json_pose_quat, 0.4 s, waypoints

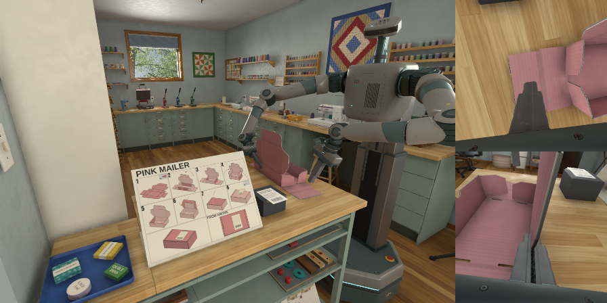R 616 -231 49, 6 91 -42, 100 -7 -1, 2. L 564 102 85, 18 -31 -93, -7 -95 30, 0. Base. Camera 1344 823 544, -41 -86 -30, -90 44 -1
{"right": {"position": [0.616, -0.231, 0.049], "rotation": [0.368, -0.619, -0.572, -0.393], "gripper": 0.002}, "left": {"position": [0.564, 0.102, 0.085], "rotation": [0.154, 0.983, -0.021, 0.097], "gripper": 0.000}, "base": [0.000, 0.000, 0.000]}

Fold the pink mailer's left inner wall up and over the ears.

{"right": {"position": [0.616, -0.237, 0.052], "rotation": [0.405, -0.588, -0.547, -0.437], "gripper": 0.000}, "left": {"position": [0.568, 0.141, 0.031], "rotation": [0.177, 0.979, -0.019, 0.095]}}
